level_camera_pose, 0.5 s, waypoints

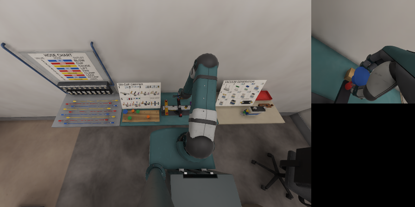R 238 889 554, -1 100 -1, 17 1 99, 30, tips 15 23 124, 24 68 126, 6 67 125. Head 0 62. Camera 1037, 0 88 47, 100 0 0
R560722389499600499517501599030t500500500i500500500m500500500 E500500

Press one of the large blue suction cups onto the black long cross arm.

R562722390500600500517500599016t500502500i500498500
